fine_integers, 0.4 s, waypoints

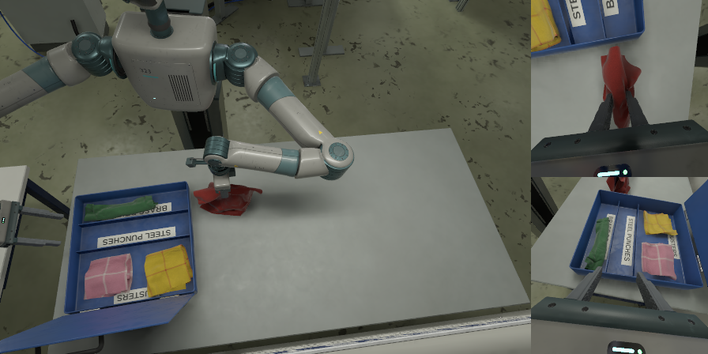R 586 -324 999, -15 63 -77, 97 23 0, 80. L 404 200 1000, 0 0 -100, -98 -21 0, 31. Base. Camera 874 335 2045, -45 1 -89, -6 100 4
58603,-32365,99880,-15672,-19882,-5676,8021,40428,20033,99991,24419,-19750,6,3068,0,0,0

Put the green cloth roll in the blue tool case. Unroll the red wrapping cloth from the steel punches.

58604,-32360,99881,-15671,-19880,-5671,8021,40744,22685,97269,24129,-20095,-3,2485,8,-20,-1
